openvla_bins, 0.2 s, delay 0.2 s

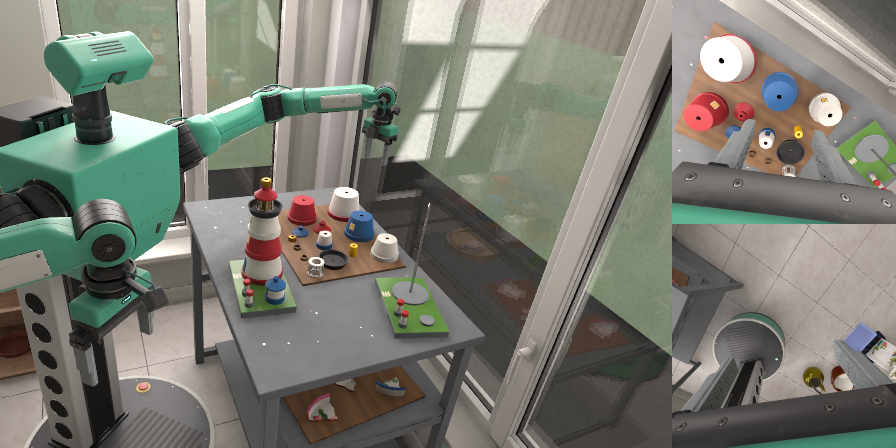R -328 191 784, -11 86 50, -36 43 -83, 110. L 131 -218 1703, -10 86 50, 70 42 -58, 64. Base. Camera 945, 11 -86 -50

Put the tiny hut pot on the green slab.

128 128 128 128 128 128 255 123 136 129 127 154 140 149 128 128 128
